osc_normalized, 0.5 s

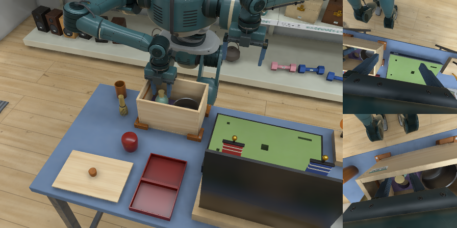R 351 18 853, 1 0 -100, -2 100 0, 48. L 280 291 1022, 0 0 -100, 0 100 0, 110. Base. Camera 1157 332 1666, -64 -22 -74, -31 95 -2

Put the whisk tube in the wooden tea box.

[0.001, -0.005, 0.139, 0.000, 0.000, 0.000, 0.09, 0.000, 0.000, 0.000, 0.000, 0.000, 0.000, -1.00, 0.000, 0.000, 0.000]
